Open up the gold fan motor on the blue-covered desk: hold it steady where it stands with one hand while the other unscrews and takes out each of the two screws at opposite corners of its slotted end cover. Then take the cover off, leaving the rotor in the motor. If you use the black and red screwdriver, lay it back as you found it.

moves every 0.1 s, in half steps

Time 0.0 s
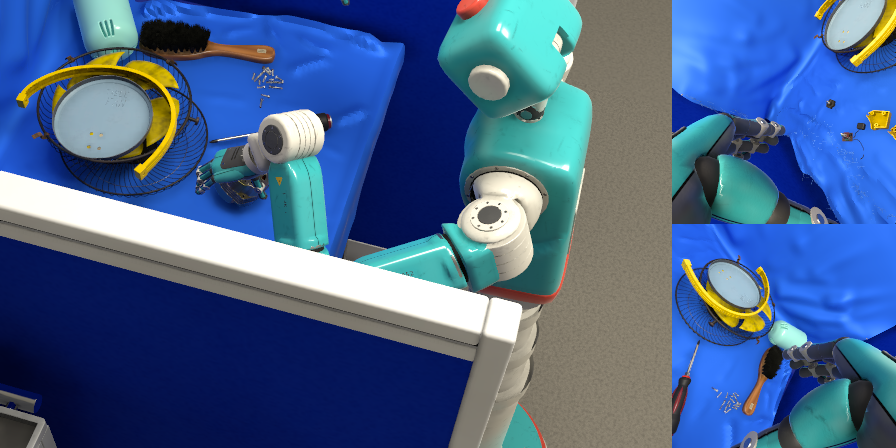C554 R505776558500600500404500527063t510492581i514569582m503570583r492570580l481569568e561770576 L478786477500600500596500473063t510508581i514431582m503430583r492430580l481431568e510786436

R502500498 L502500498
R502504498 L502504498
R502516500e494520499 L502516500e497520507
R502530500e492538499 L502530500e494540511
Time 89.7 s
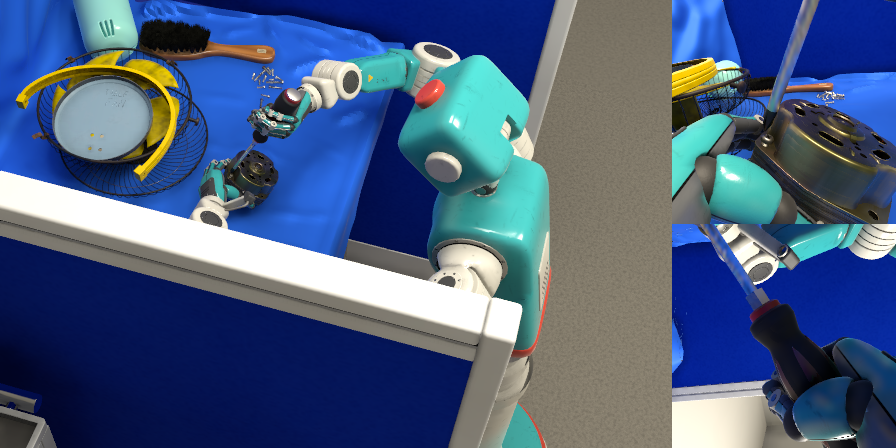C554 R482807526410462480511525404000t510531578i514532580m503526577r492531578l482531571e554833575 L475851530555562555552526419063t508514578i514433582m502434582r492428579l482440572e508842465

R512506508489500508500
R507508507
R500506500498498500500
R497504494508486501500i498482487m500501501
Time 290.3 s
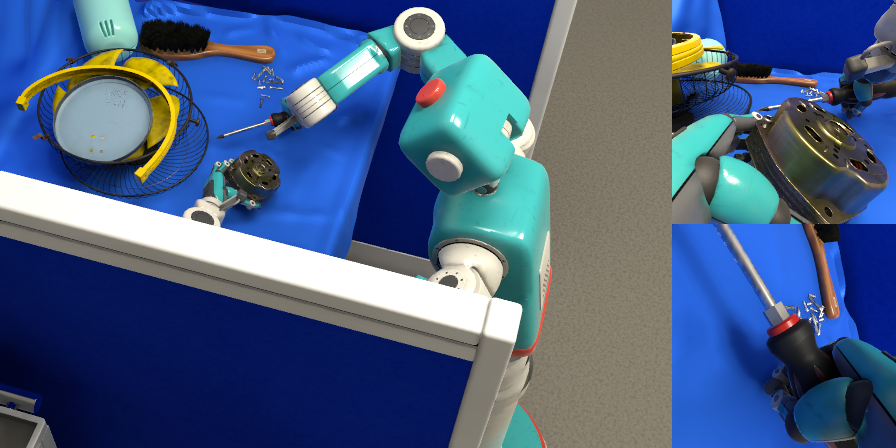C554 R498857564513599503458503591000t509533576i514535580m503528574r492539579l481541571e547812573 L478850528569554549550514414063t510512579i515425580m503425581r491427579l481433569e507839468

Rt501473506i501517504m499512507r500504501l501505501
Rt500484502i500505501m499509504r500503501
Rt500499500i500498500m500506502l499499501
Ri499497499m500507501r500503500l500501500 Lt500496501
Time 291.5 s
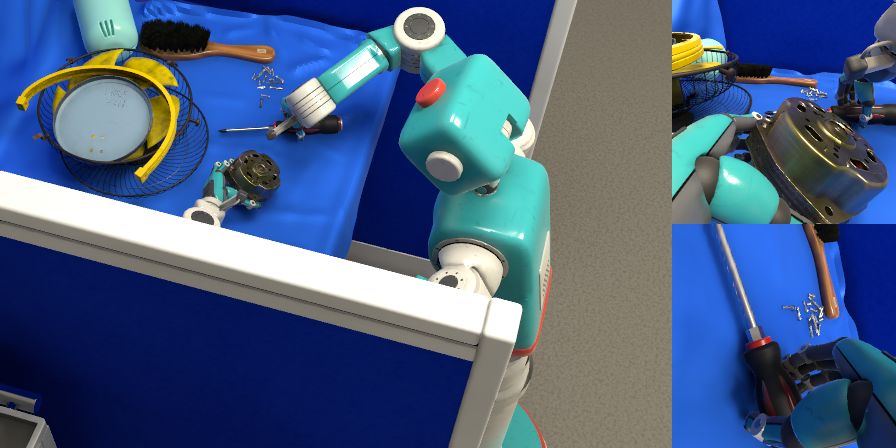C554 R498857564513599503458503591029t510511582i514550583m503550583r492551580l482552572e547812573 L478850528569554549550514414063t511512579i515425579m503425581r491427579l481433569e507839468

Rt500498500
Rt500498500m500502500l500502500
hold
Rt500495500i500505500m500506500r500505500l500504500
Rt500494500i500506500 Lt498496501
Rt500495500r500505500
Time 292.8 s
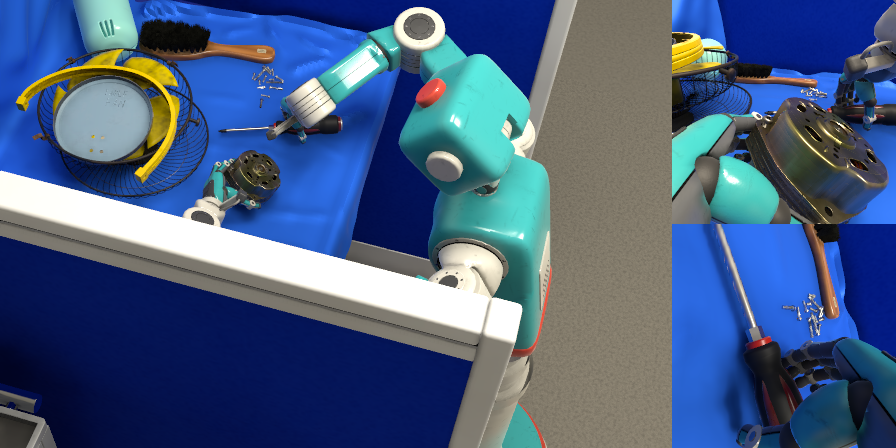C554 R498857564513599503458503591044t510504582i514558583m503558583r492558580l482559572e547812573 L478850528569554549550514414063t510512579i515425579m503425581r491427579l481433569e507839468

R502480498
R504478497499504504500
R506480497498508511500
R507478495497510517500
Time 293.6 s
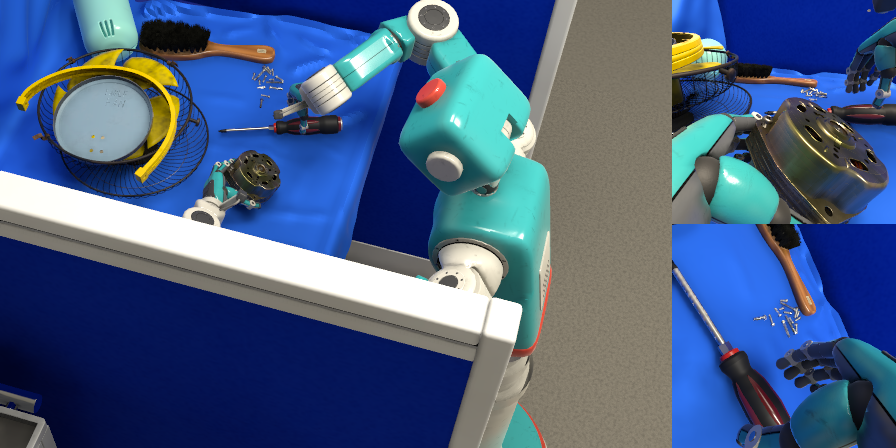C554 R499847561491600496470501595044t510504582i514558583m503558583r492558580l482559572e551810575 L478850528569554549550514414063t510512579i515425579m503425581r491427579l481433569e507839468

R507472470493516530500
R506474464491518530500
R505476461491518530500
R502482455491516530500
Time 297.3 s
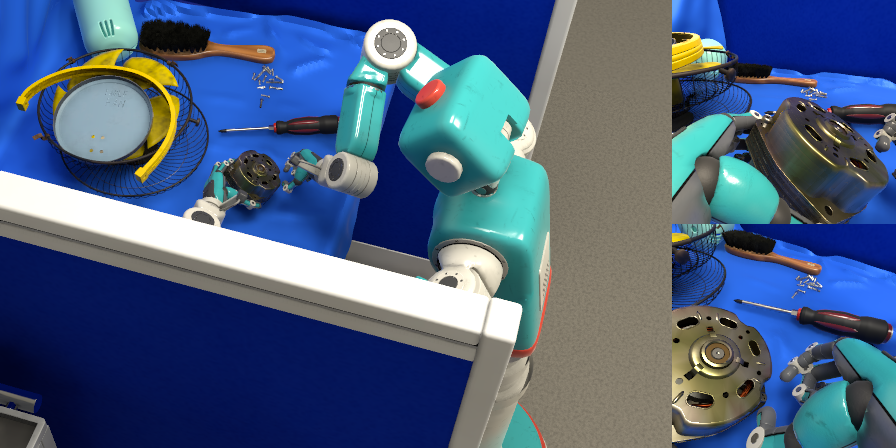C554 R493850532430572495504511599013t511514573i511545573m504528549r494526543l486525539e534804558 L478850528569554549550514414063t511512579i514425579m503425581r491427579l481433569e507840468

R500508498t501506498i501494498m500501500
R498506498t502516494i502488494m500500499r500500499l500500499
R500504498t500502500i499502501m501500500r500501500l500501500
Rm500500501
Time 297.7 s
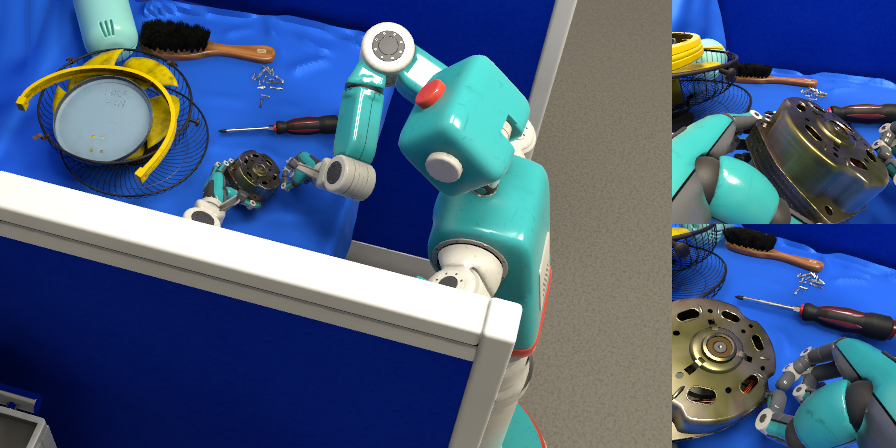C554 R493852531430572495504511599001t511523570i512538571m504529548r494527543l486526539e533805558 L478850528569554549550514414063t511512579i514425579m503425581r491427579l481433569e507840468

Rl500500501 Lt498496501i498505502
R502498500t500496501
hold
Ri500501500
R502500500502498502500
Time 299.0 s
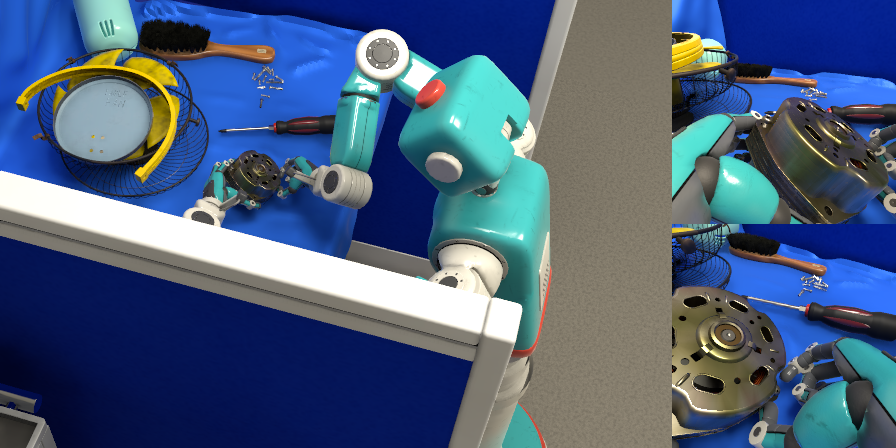C554 R491854532429571498503506600010t511517572i511545573m504529549r494527543l486526539e531807556 L478850528569554549550514414063t510512579i514425579m503425581r491427579l481433569e507840468

R502498500
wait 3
R502498498506496499500
R500498498510492498500
R500498498508494499500
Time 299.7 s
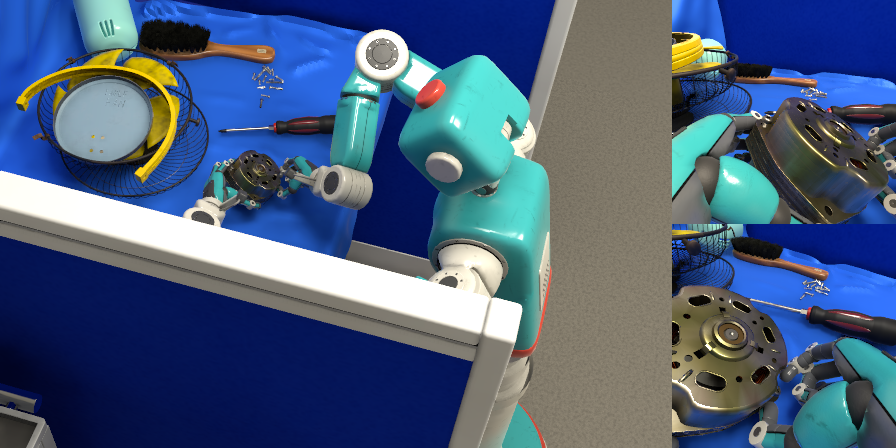C554 R491854531430571499501502600010t511517572i511545573m504529549r494527543l486526539e531807555 L478850528569554549550514414063t510512579i514425579m503425581r491427579l481433569e507840468

hold
hold
Rt500505500i500495500
hold
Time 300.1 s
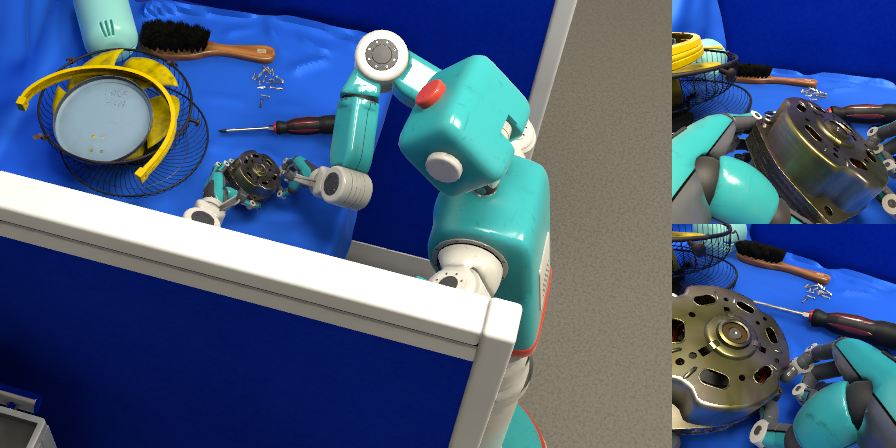C554 R491854531430572499500501600007t511519572i511543573m504529549r494527543l486526539e531807555 L478850528569554549550514414063t510512579i514425579m503425581r491427579l481433569e507840468

Ri501494500
Ri501494500
Ri501494500
Rt501502500i501494499
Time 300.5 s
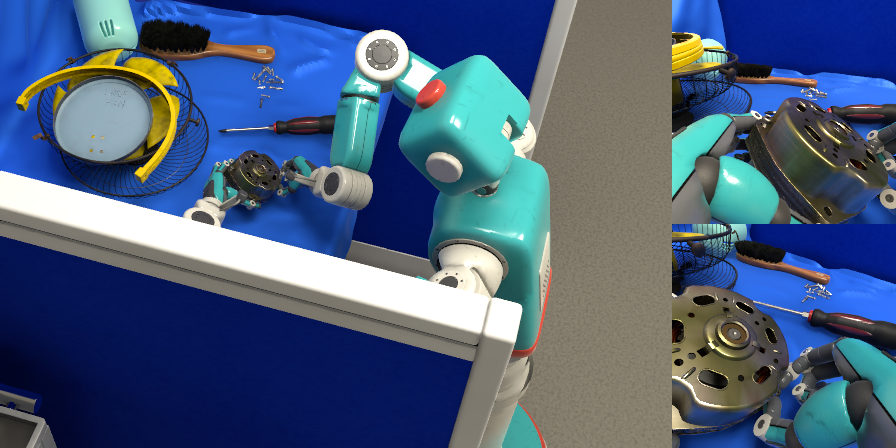C554 R491854531430572499500501600002t511522572i512537574m504529549r494527543l486526539e531807555 L478850528569554549550514414063t510512579i514425579m503425581r491427579l481433569e507840468

Rt501503500i500499499
Rt501504500
Rt500501499i500496498
Rt500502498i501493497m500500498r500500498l500500498
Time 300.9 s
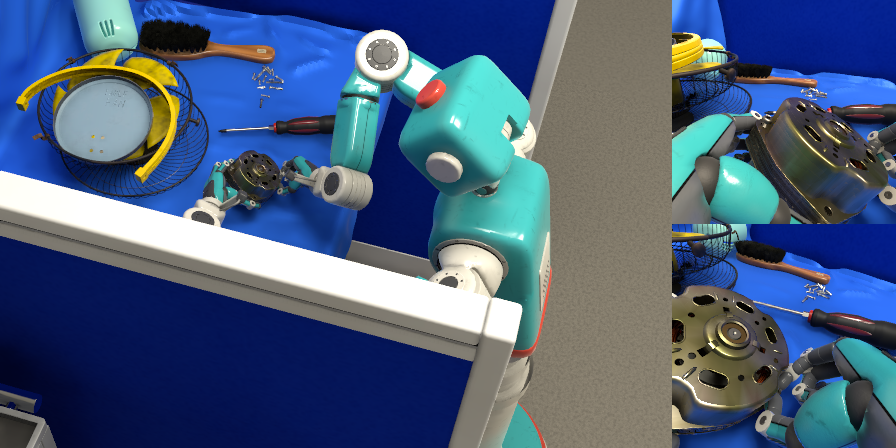C554 R491854531430572499500501600000t511523572i512537573m504529549r494527543l486526539e531807555 L478850528569554549550514414063t510512579i514425579m503425581r491427579l481433569e507840468

hold
Rt501503499m500500498
Rm500500498r499500498l500500498
Rm500500498
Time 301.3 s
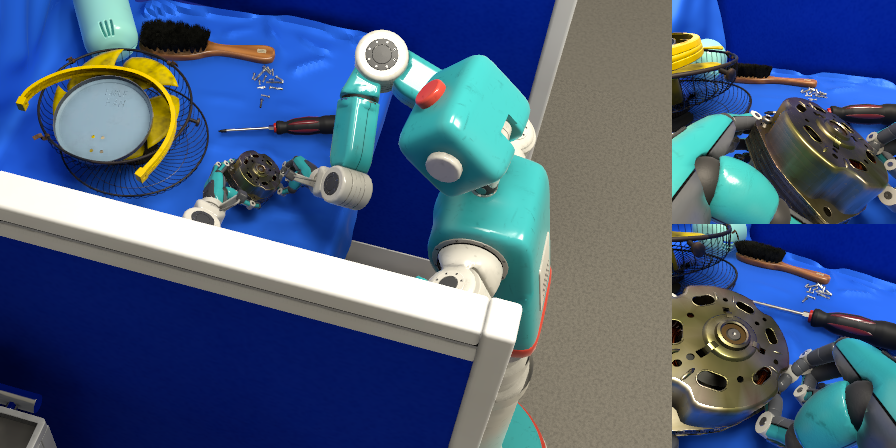C554 R491854532430572499500501600000t511523572i512535573m504529546r493527541l486526537e531807555 L478850528569554549550514414063t510512579i514425579m503425581r491427579l481433569e507840468

Rm500500498r500500498
Rm500500498r500501499l500501499
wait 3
R504496497
R504494497
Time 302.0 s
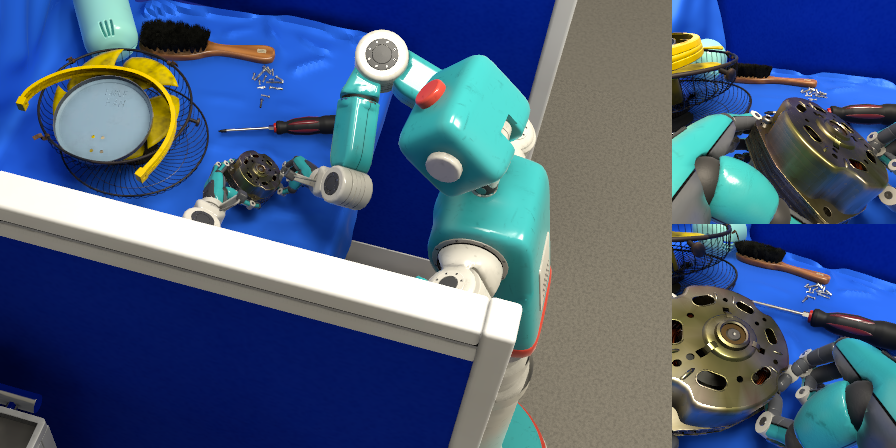C554 R491854531430572499500501600000t511523572i512535573m504529544r493528539l486527536e531806555 L478850528569554549550514414063t510512579i514425579m503425581r491427579l481433569e507840468

R506494499
R506492499
R506492499
R506492499
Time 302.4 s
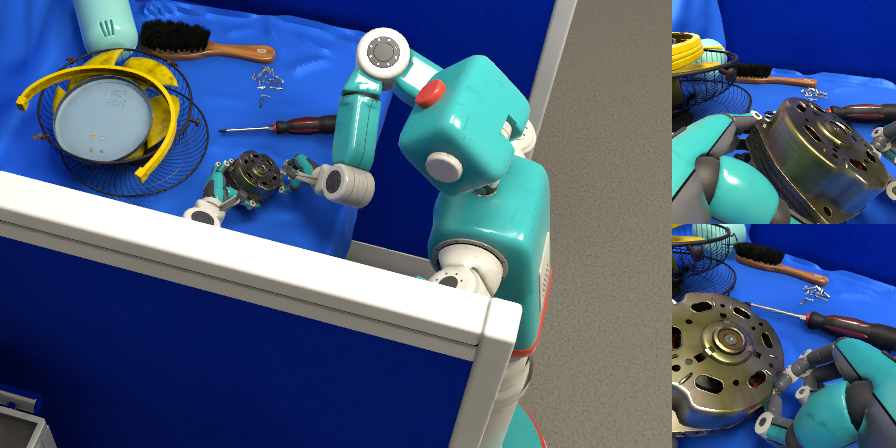C554 R492852531430572499500501600000t511522572i512535573m504529544r493528539l486527536e532806556 L478850528569554549550514414063t510512579i514425579m503425581r491427579l481433569e507840468

R506490499
R508490499
R508488499
R508488501t501505498i501496499
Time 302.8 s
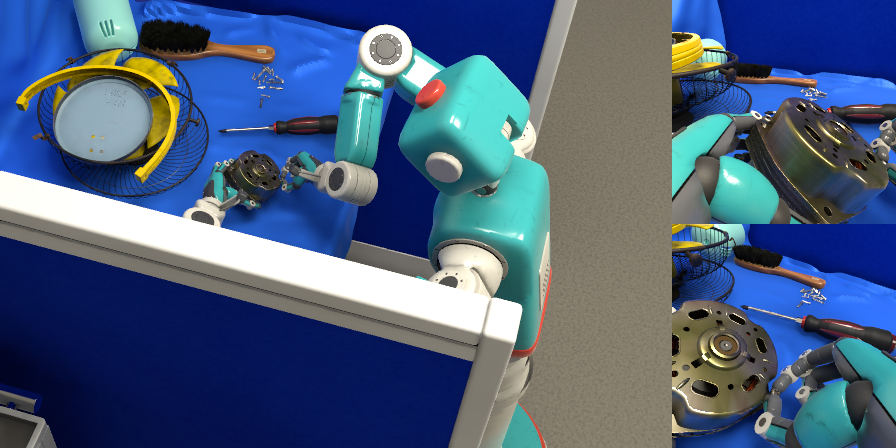C554 R493851531430572499500501600000t511522572i512535573m504529544r493528539l486527536e532805556 L478850528569554549550514414063t510512579i514425579m503425581r491427579l481433569e507840468

R506490501
R506490499
R508490499
R506492499 Lt500496501
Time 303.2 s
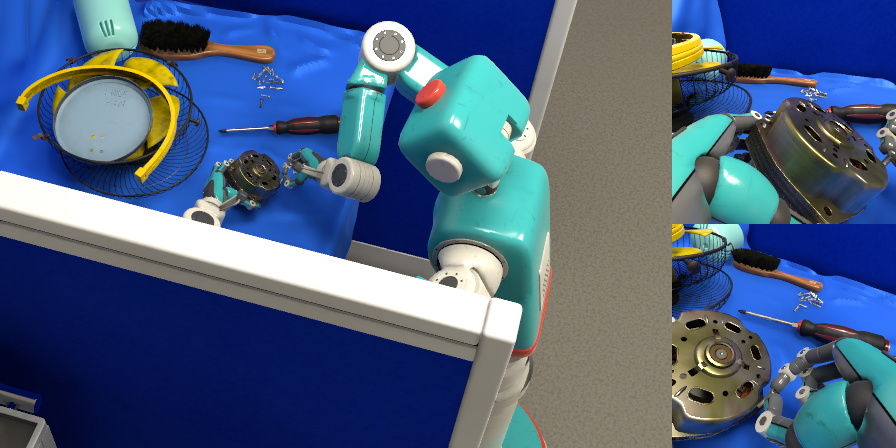C554 R494849532430572499500501600000t511523572i513535574m504529544r493528539l486527536e533803557 L478850528569554549550514414063t510512579i514425579m503425581r491427579l481433569e507840468

hold
hold
Rt500503498i500495496
hold
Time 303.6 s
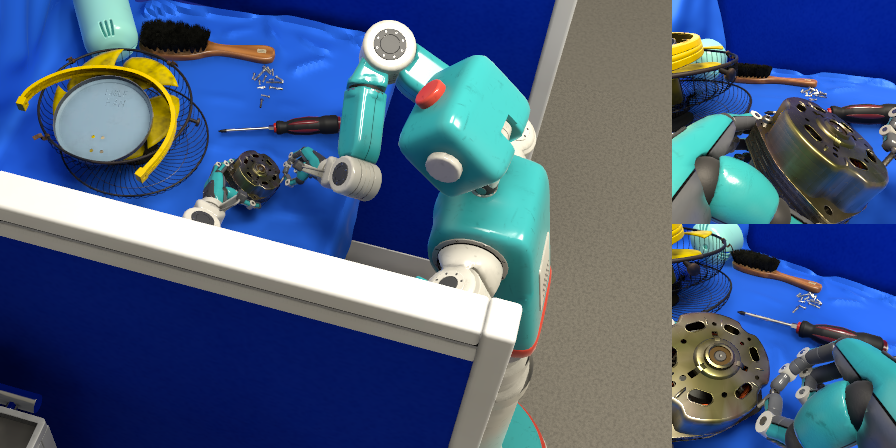C554 R494848532430572499500501600000t511523572i513535574m504529544r493528539l486527536e533803557 L478850528569554549550514414063t511512579i514425579m503425581r491427579l481433569e507840468

R506496499502498498500
R510494498501498494500
R513496494500498490500e502488498
R515498491500496488500t502504499i501497498e500486490
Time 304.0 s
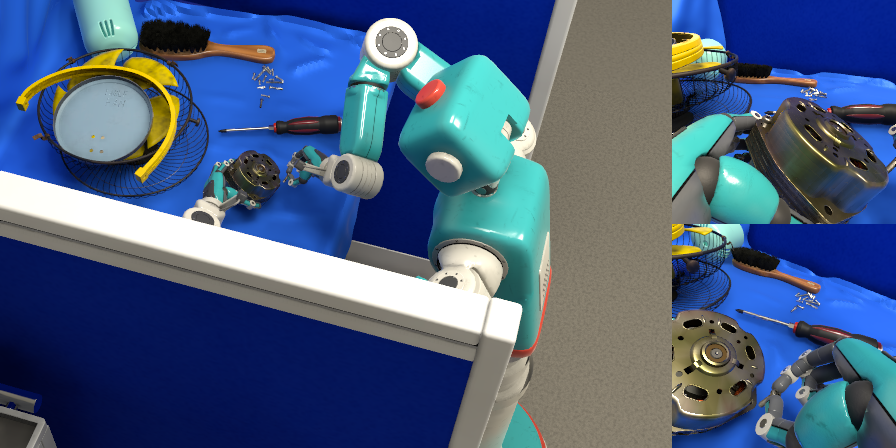C554 R495848531433574499499500600000t510522571i512534573m504529544r493528539l486527536e534802557 L478850528569554549550514414063t511512579i514425579m503425581r491427579l481433569e507840468

R516500485500496488500e498486486
R515502481502496486500e495488485
R511506480501496484500
R508512478501496484500
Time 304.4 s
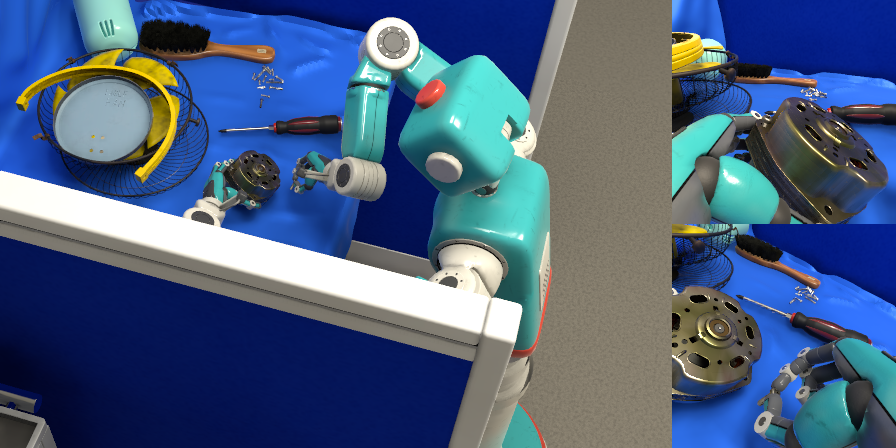C554 R498849528442581497495500600000t512522572i513535573m504529544r493528539l486527536e533799554 L478850528569554549550514414063t511512579i514425579m503425581r491427579l481433569e507840468

R505516479501496484500
R503518481502496486500 Lt498496501
R500518486500498488500
R496518490500498488500
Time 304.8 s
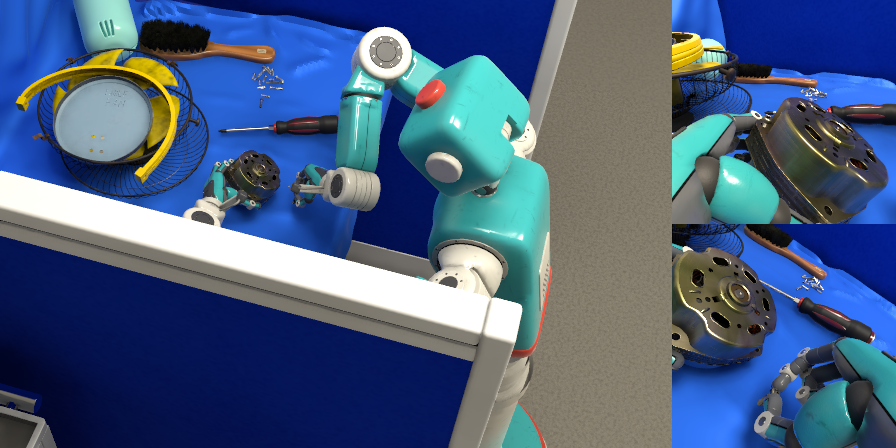C554 R499853524451587497493500600000t512522572i513535573m504529544r493528539l486527536e530801550 L478850528569554549550514414063t510512579i514425579m503425581r491427579l481433569e507840468

R495516495500496490500
R496514499501496492500
R500512500
R506510499
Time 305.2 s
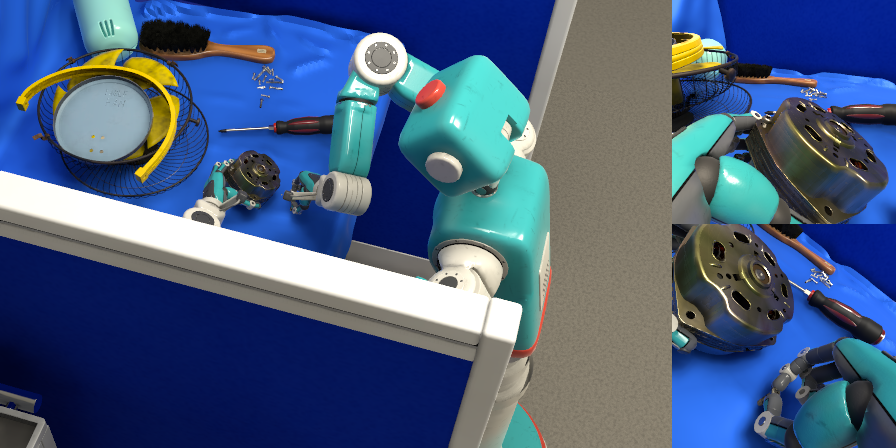C554 R497856524456590496491500600000t512522572i513535573m504529544r493528539l486527536e529803550 L478850528569554549550514414063t510512579i514425579m503425581r491427579l481433569e507840468

R512510500
R516508501
R516508501
R514510500
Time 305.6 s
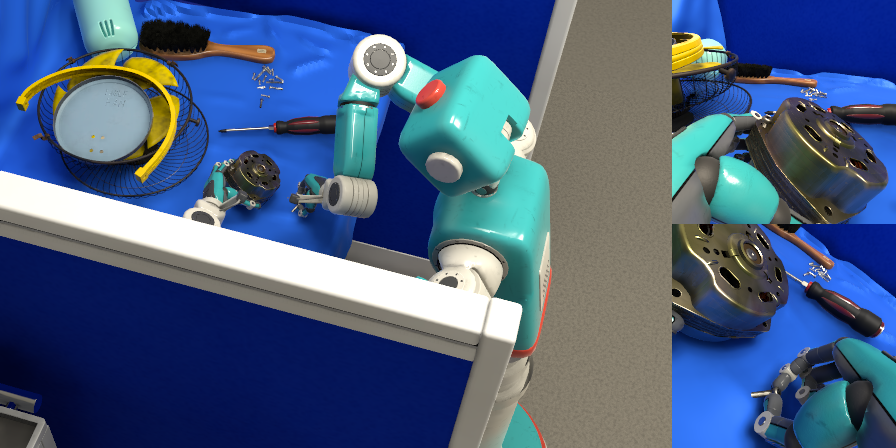C554 R500858524456590496491500600000t512522571i513535573m504529544r493528539l486527536e529804550 L478850528569554549550514414063t510512579i514425579m503425581r491427579l481433569e507840468

R510512500
R508510499
R504504499
hold
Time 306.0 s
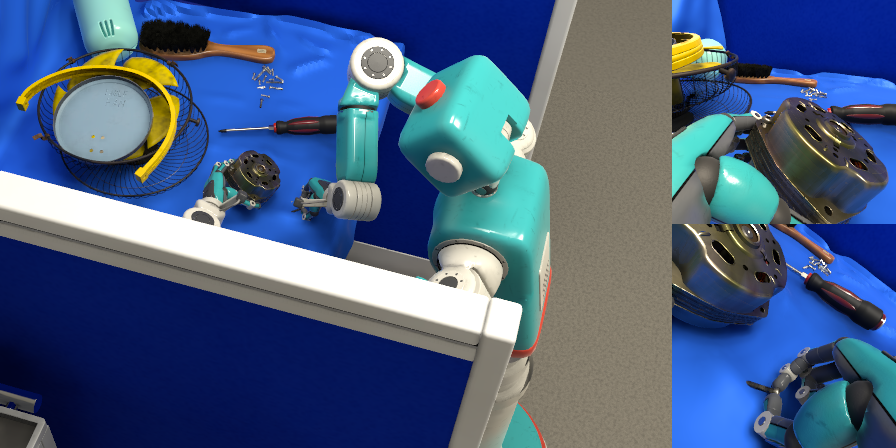C554 R501860524456590496491500600000t512522572i513535573m504529544r493528539l486527536e529805550 L478850528569554549550514414063t510512579i514425579m503425581r491427579l481433569e507840468

hold
hold
hold
Rt500503499i500497499
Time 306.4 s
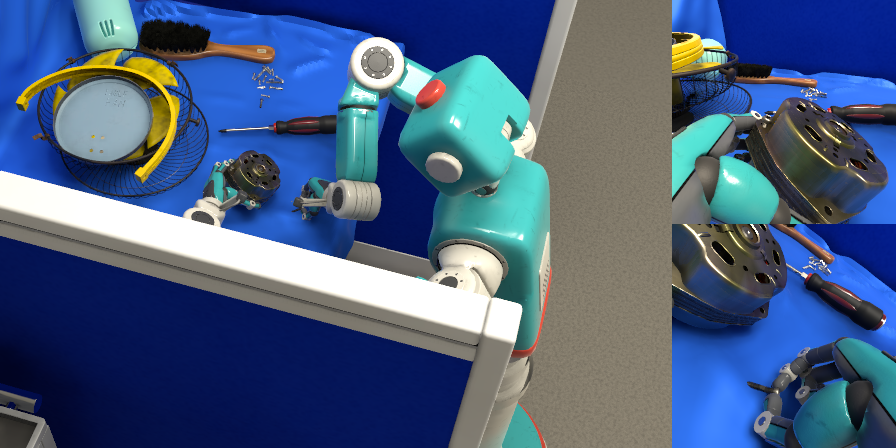C554 R501860524456590496491500600000t512522572i513535573m504529544r493528539l486527536e529805550 L478850528569554549550514414063t510512579i514425579m503425581r491427579l481433569e507840468

Rt500501500i500499500
Rt500499500i500501500
Rt500497500i500503499
Rt500494500i500505499
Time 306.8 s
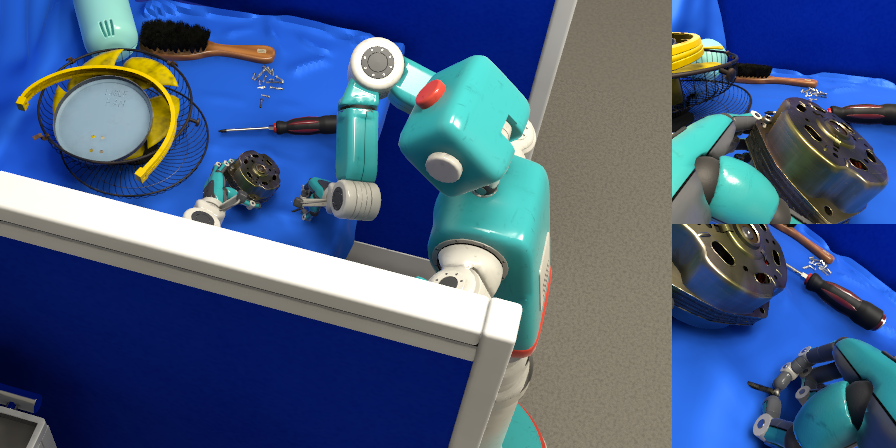C554 R501860524456590496491500600003t511520572i513537573m504529544r493528539l486527536e529805550 L478850528569554549550514414063t510512579i514425579m503425581r491427579l481433569e507840468

Rt500493500i499509500m500500502r500499502l500500501
Rt500497500m500500504r500499503l500500502
hold
Ri499501500m500500503r500499502
Rt500501500r500500501l500500501
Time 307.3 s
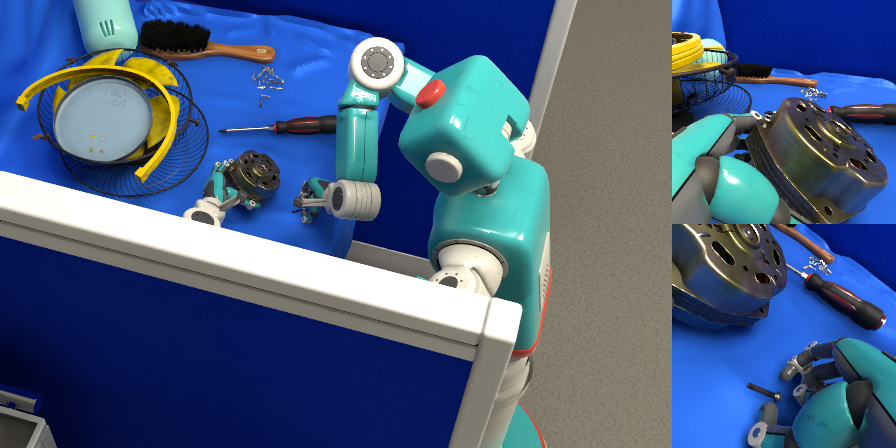C554 R501860524456590496491500600011t511516572i512545573m504529548r493527542l485527537e529805550 L478850528569554549550514414063t510512579i514425579m503425581r491427579l481433569e507840468

Rr500500501
Rr500500501l501499502
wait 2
R504490499
R504480499500502500500
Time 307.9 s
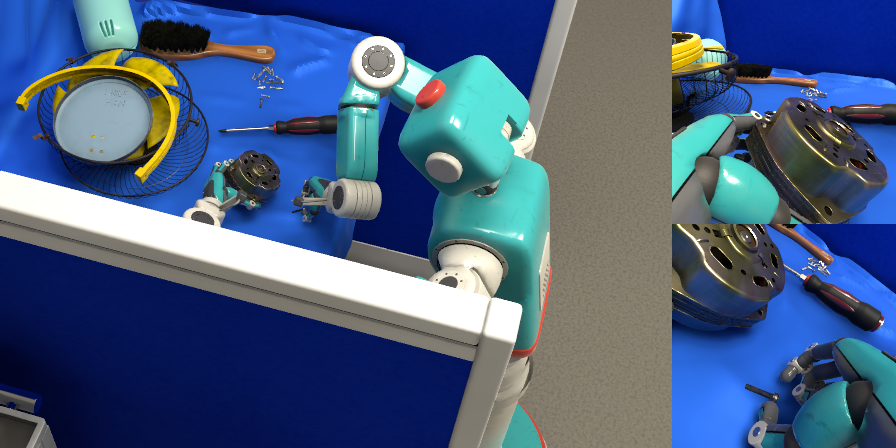C554 R501859524456590496491500600010t511517572i511545573m504529549r493526544l486526539e529805550 L478850528569554549550514414063t510512579i514425579m503425581r491427579l481433569e507840468

R504472501494514503500
R505470503487526506500
R503466506481534509500e513472504
R501464508478542512500e515468504
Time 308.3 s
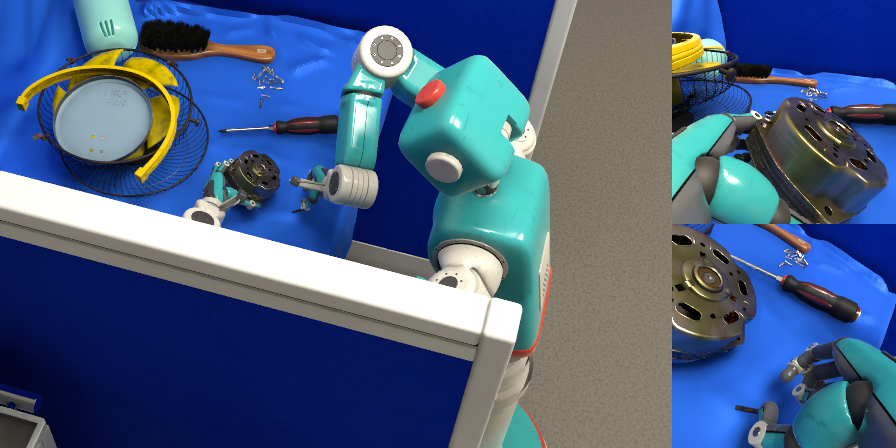C554 R501852525451587496511511599010t511517572i511545573m504529549r493526544l486526539e531801551 L478850528569554549550514414063t510512579i514425579m503425581r491427579l481433569e507840468

R501460508476548514500
R500458510472554515500
R498458511470560517500
R496458511467564518500
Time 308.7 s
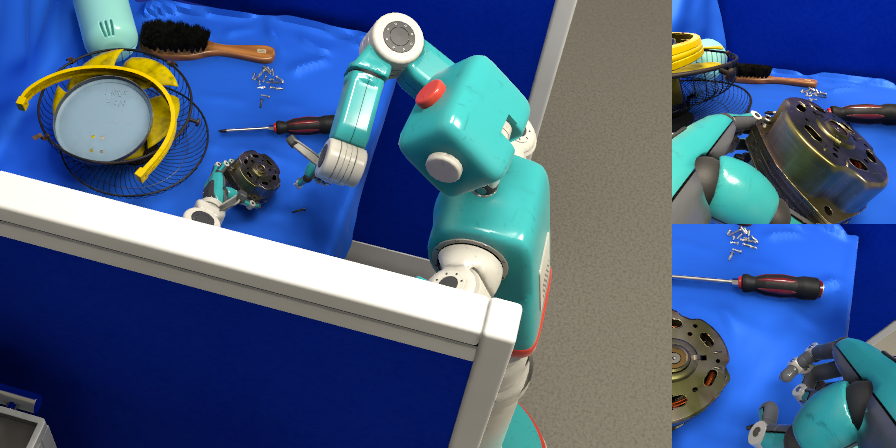C554 R501843527440580501547533582010t511517572i511545573m504529549r493526544l486526539e534797554 L478850528569554549550514414063t510512579i514425579m503425581r491427579l481433569e507840468

R492460512465568520500
R488464514463572520500
R484468513461574521500
R480472512461576519500
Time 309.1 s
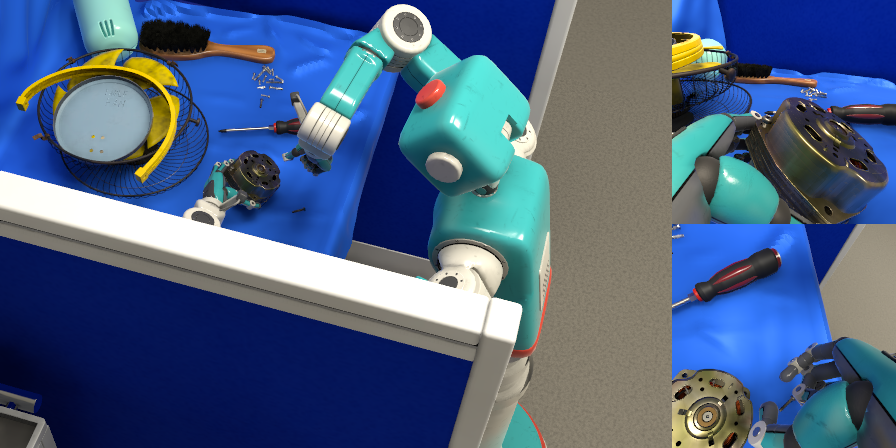C554 R497836530433573514572560535010t511517572i511545573m504529549r493526544l486526539e537796557 L478850528569554549550514414063t510512579i514425579m503425581r491427579l481433569e507840468

R477476510457578509500
R473480511453576496500
R471486509449574488500
R469490507449572488500
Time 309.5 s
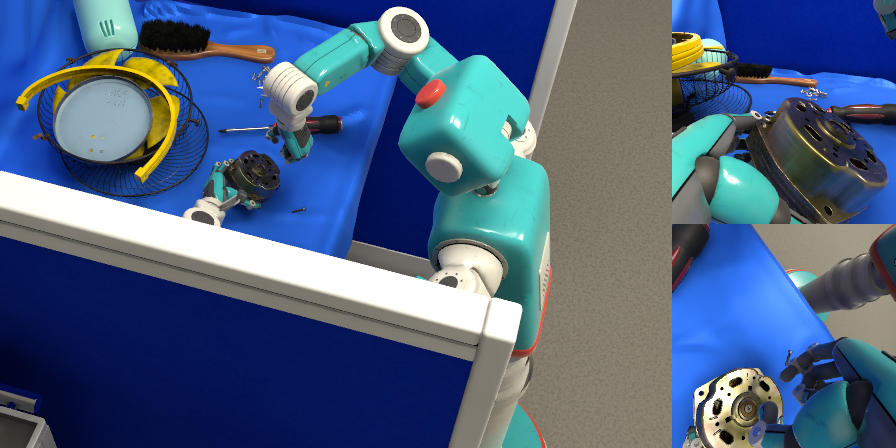C554 R491832533447582522576558470010t511517572i511545573m504529549r493526544l486526539e536798558 L478850528569554549550514414063t510512579i514425579m503425581r491427579l481433569e507840468

R468496505449570488500
R468502503449568488500
R467504499454564490500
R469508497456560491500
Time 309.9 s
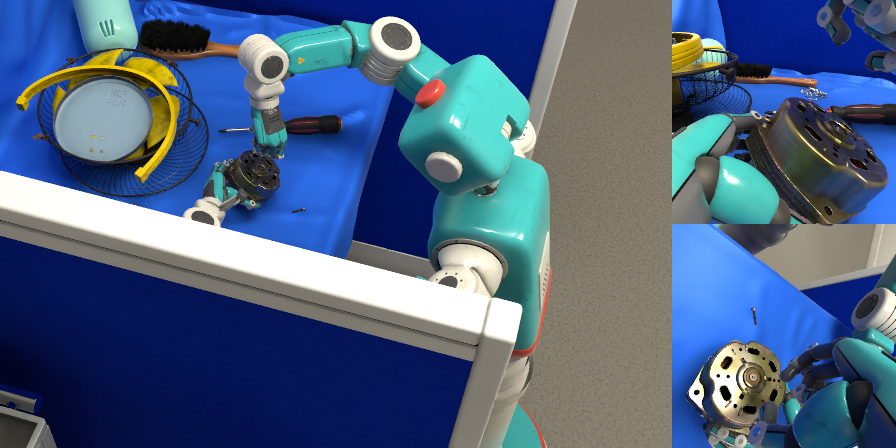C554 R484833533463592512552532421010t511517572i511545573m504529549r493526544l486526539e534803558 L478850528569554549550514414063t510512579i514425579m503425581r491427579l481433569e507840468

R473510494460556491500
R475512494462554490500
R476512492466548494500
R479512493471542495500
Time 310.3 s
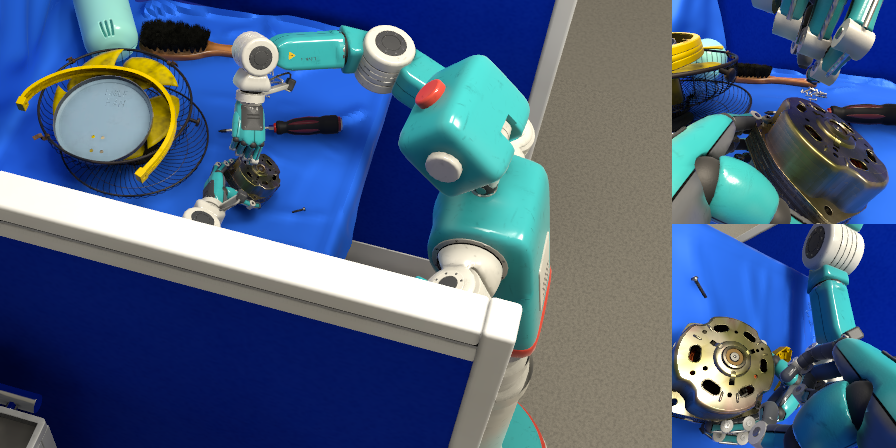C554 R478836532472596499519505402010t511517572i511545573m504529549r493526544l486526539e533808558 L478850528569554549550514414063t510512579i514425579m503425581r491427579l481433569e507840468

R485512492475534494500
R486512492479528495500
R491512493487516498500
R495514495
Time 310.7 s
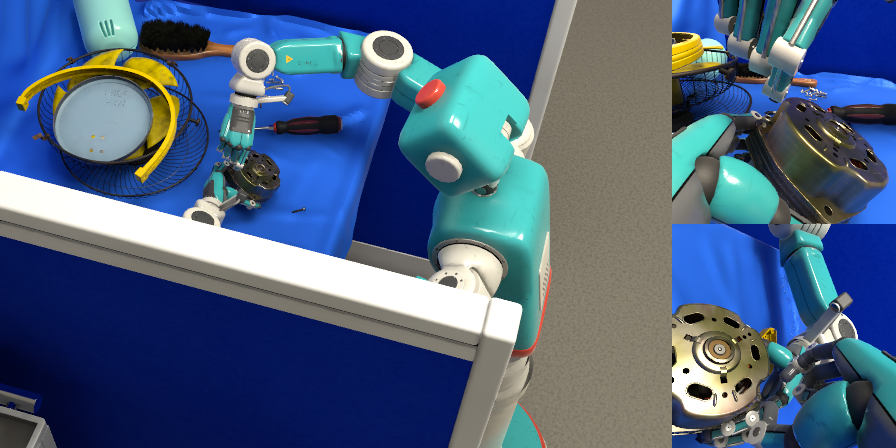C554 R474839531474596491502492400010t511517572i511545573m504529549r493526544l486526539e532812559 L478850528569554549550514414063t510512579i514425579m503425581r491427579l481433569e507840468

R499512496
R502508498
R502504498
hold
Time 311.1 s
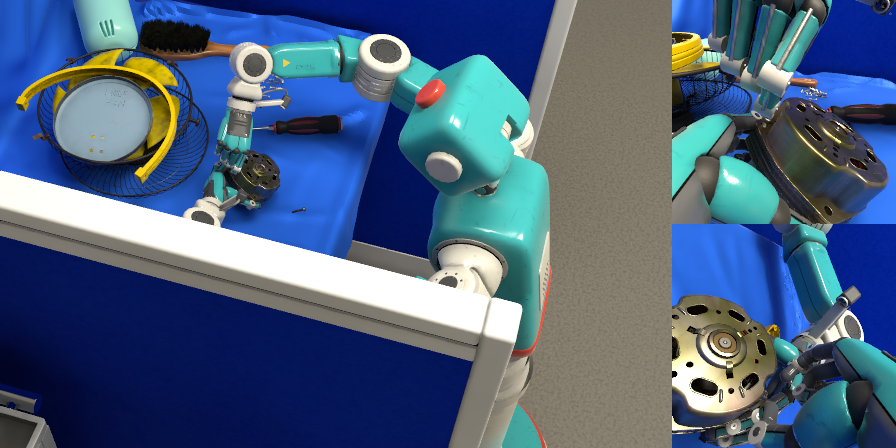C554 R473840530474596491502492400010t511517572i511545573m504529549r493526544l486526539e532813558 L478850528569554549550514414063t510512579i514425579m503425581r491427579l481433569e507840468

hold
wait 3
R508498499
hold
hold
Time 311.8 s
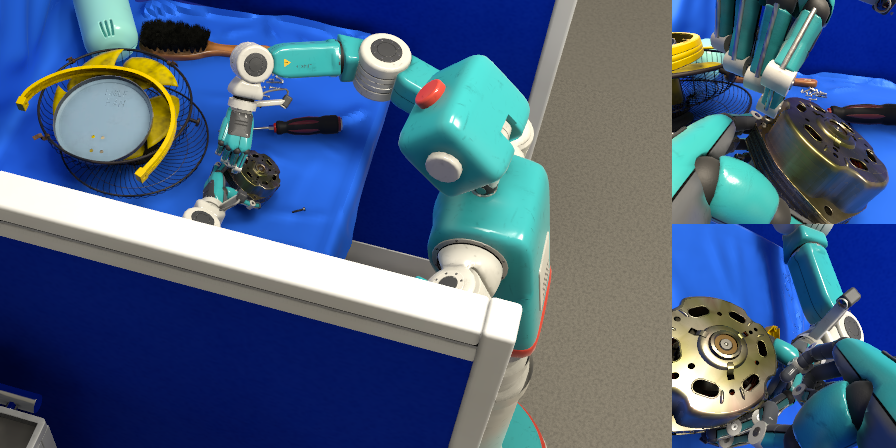C554 R474840531474596491502492400010t511517572i511545573m504529549r493526544l486526539e532813558 L478850528569554549550514414063t510512579i514425579m503425581r491427579l481433569e507840468

R506500497500502500500
hold
hold
R502506498502498498500
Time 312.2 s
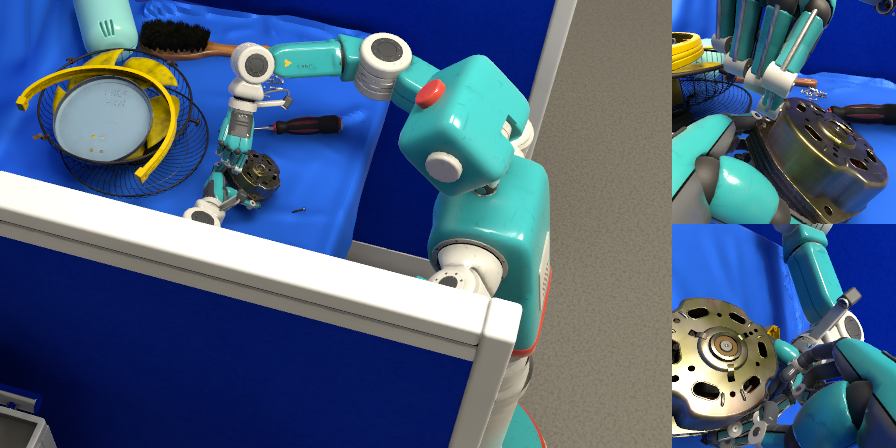C554 R474841530474596492502492400010t511517572i511545573m504529549r493526544l486526539e532813559 L478850528569554549550514414063t510512579i514425579m503425581r491427579l481433569e507840468

R499512494503498495500
R499514494
R501512496
R502508498
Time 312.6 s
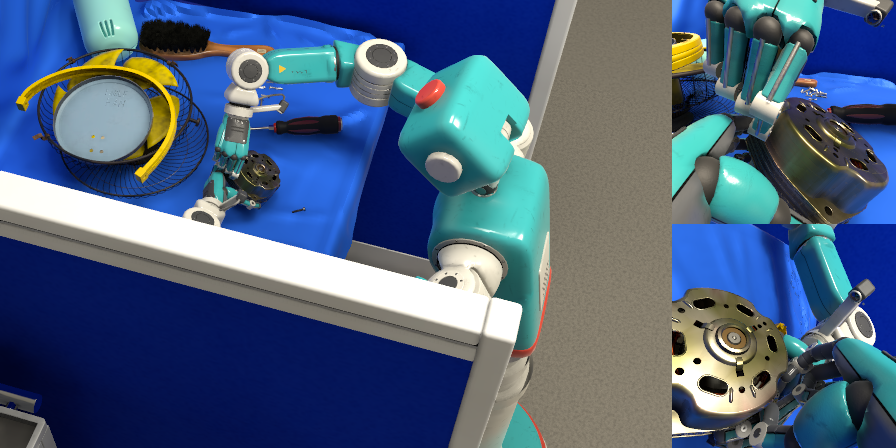C554 R473843530476597493502493400010t511517572i511545573m504529549r493526544l486526539e530814556 L478850528569554549550514414063t510512579i514425579m503425581r491427579l481433569e507840468

R504506497
hold
Rt501500501
hold
Rt501501501
Rt502501501
R504498497
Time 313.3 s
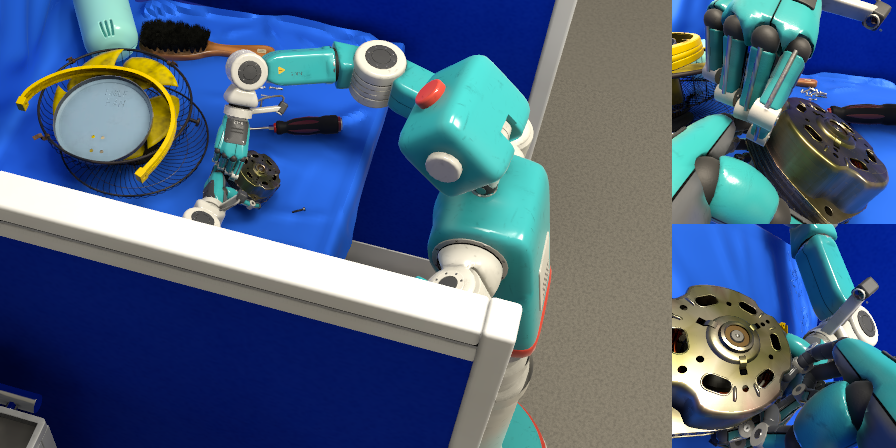C554 R473844530476597493502493400010t510517572i511545573m504529549r493526544l486526539e530814556 L478850528569554549550514414063t510512579i514425579m503425581r491427579l481433569e507840468

hold
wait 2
Rt501505499i501495500
hold
Rt500505499i500495500
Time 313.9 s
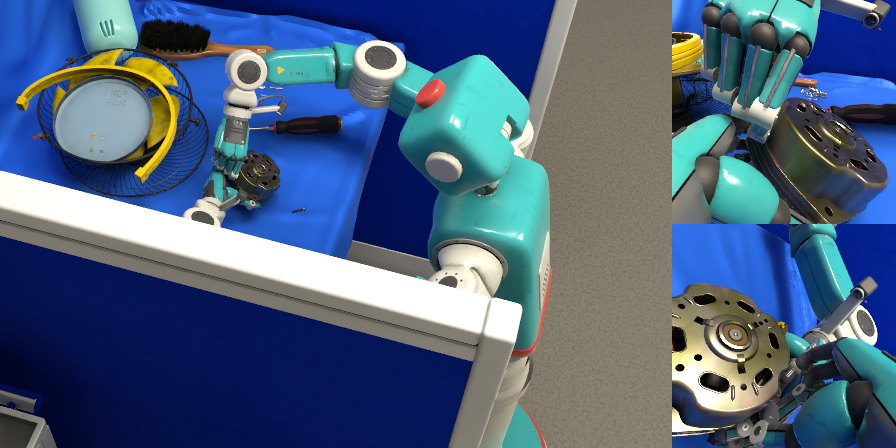C554 R472844530476597493502493400007t511518573i512542573m504529549r493526544l486526539e530814556 L478850528569554549550514414063t510512579i514425579m503425581r491427579l481433569e507840468

Ri500495500
Ri501495500
Rt501498500i501495500
Ri501495499
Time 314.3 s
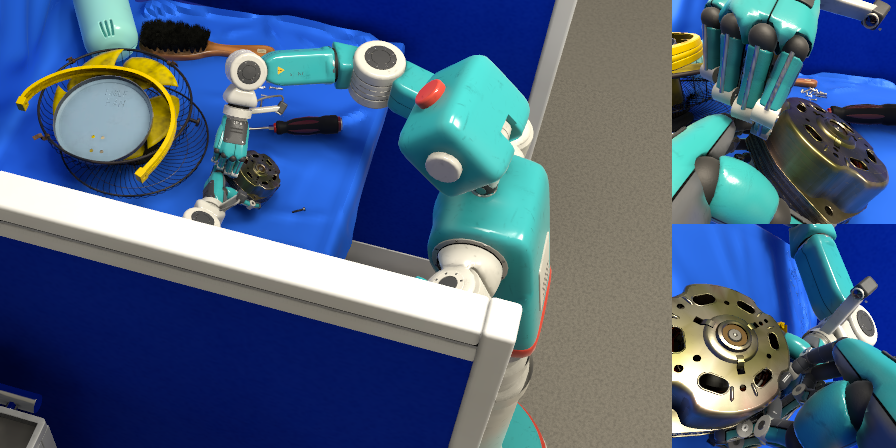C554 R472844530476597493502493400002t511521572i512537574m504529549r493526544l486526539e530814556 L478850528569554549550514414063t510512579i514425579m503425581r491427579l481433569e507840468

Rt501502499i500497498
Rt501506498i501495497m500500498r500500498l500500499
Rl500500498
Rm500500498
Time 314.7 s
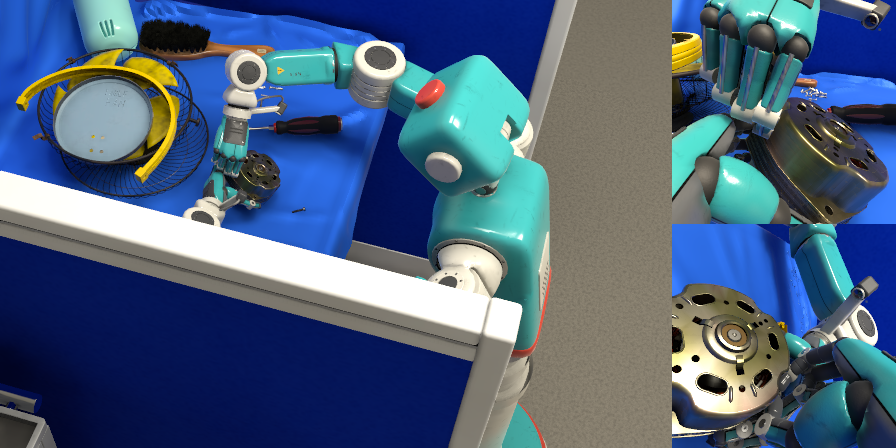C554 R472844530476597493502493400000t511522571i513535573m504529547r493526542l486526539e530814556 L478850528569554549550514414063t510512579i514425579m503425581r491427579l481433569e507840468

Rt501503499i500496498m500500498r500500498l500500498
Rm500500498
Rt501503499m500500498r500500498
Rt501502500r500501499l500501499
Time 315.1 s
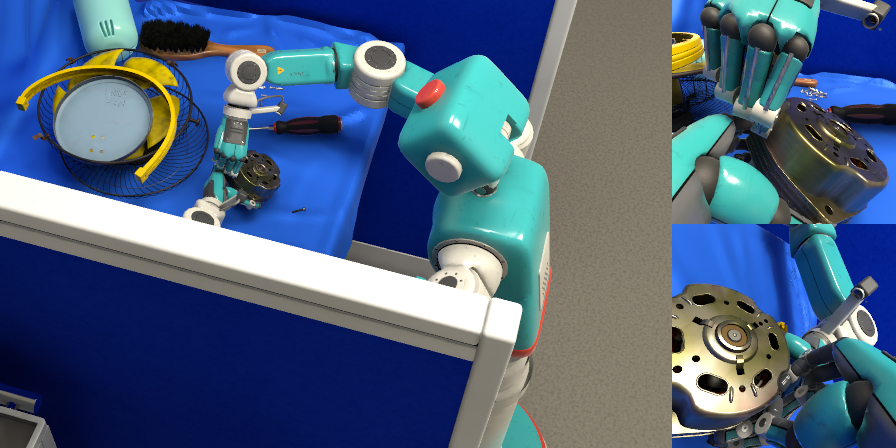C554 R472844530476597493502493400000t511522571i512535573m504529545r494526540l486526537e530814556 L478850528569554549550514414063t510512579i514425579m503425581r491427579l481433569e507840468

hold
hold
R506498499t501503499
R508496499
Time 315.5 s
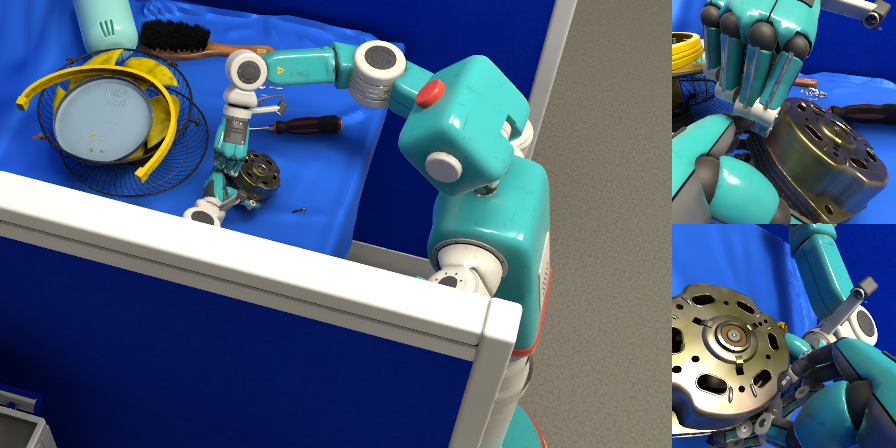C554 R472844530476597493502493400000t511522572i512535573m504529544r494527540l486527536e530814556 L478850528569554549550514414063t510512579i514425579m503425581r491427579l481433569e507840468

R508496499
R508494499
R510492498
R510492498
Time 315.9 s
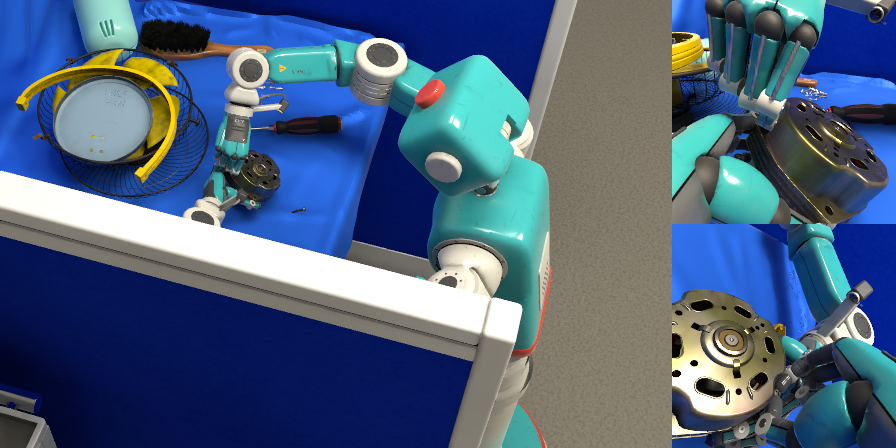C554 R473843530476597493502493400000t511522572i512535573m504529544r494527540l486527536e531814557 L478850528569554549550514414063t510512579i514425579m503425581r491427579l481433569e507840468

R510492498
R510490498
R510490498
R512490500
